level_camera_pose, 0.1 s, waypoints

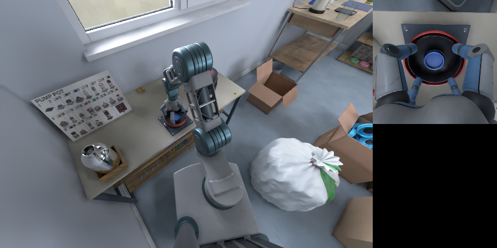R -77 710 533, 0 100 0, -100 0 10, 111, tips 0 -65 157, 65 0 157, 0 65 157, -65 0 157. Base. Camera 788, 0 84 54, 100 0 0
R481678383500600500400500510111t500500500i500500500m500500500r500500500 B500500500

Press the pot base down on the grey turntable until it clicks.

hold
